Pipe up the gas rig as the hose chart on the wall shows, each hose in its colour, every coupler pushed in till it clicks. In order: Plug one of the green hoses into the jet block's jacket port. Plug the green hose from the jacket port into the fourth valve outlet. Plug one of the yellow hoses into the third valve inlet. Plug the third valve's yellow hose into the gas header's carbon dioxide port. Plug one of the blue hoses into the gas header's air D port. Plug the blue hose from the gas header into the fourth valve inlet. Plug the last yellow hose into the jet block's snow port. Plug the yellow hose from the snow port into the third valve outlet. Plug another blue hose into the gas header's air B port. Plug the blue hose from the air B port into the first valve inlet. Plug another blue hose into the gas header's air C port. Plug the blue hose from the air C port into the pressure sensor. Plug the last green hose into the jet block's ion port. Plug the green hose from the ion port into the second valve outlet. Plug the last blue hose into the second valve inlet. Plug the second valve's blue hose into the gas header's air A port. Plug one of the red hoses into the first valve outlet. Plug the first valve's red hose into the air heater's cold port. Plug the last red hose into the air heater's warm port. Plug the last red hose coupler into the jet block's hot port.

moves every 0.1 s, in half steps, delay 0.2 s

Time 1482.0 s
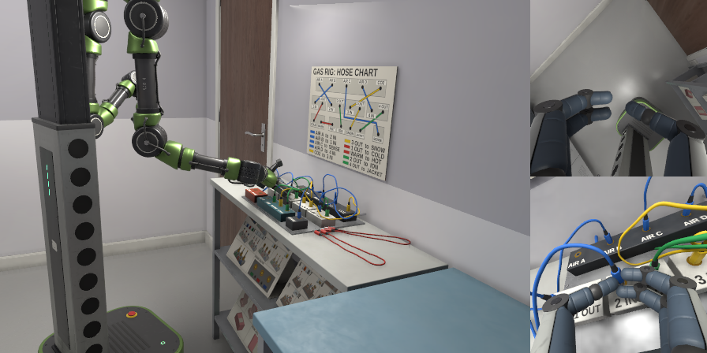C514 R525609630578552535528520406000t500491630i512511631m488503629e405557588 L357570737485594531593524474016t500517630i512484631m488484630e324557654

Rt500509494i500491496m500497498
Rt500509494i500490495
Rt500510494i500489494m500497498
Ri500495498m500496499
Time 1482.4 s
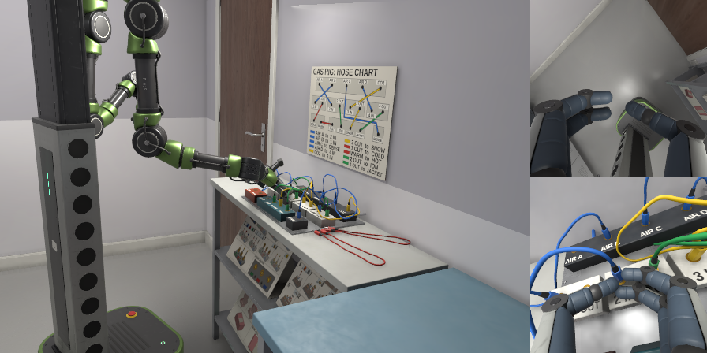C514 R524610630575557533527519406000t500494627i512508630m488502628e405558588 L357570737485594531593524474016t500517630i512484631m488484630e324557654

Rt500506497i500496499
hold
Rt500506496m500495498
R496496498500500500500t500506496
